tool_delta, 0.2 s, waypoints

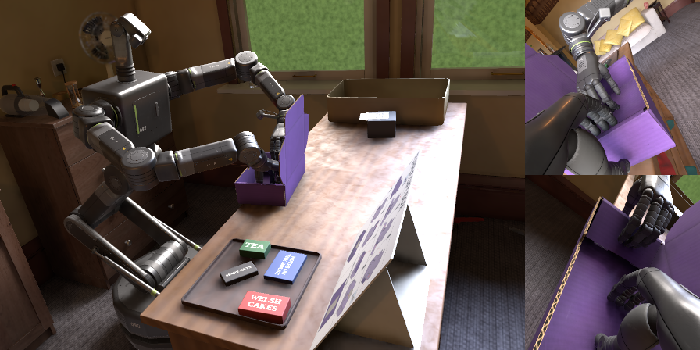R -55 649 1239, 1 100 0, 54 -1 84, 48, tips 15 16 124, 21 78 125, 4 79 125, -12 78 122, -28 80 109. L -16 619 1395, -8 94 -33, 23 34 91, 49, tips 15 -15 124, 21 -79 125, 4 -80 126, -12 -79 121, -27 -80 109. Base. Camera 1446, -5 43 90, 99 12 0

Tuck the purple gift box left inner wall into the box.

R502498515501501499485t499506500i500502500m500499500r500500500l500500500 L499501508492500500499t500500500i500500500m500503500r500500500 B500500500
